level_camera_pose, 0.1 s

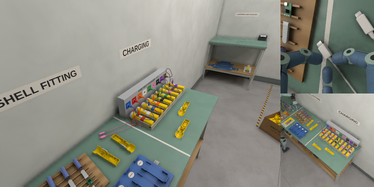R -497 658 171, 45 86 24, -76 51 -40, 18, tips 0 -17 132, 15 9 132, -14 9 133. Base. Camera 679, -2 53 85, 100 4 0
R376665293545586524424551460018t500500500i500500500m500500500 B500500500

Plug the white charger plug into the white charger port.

R376667294545586524424551460018m500500499
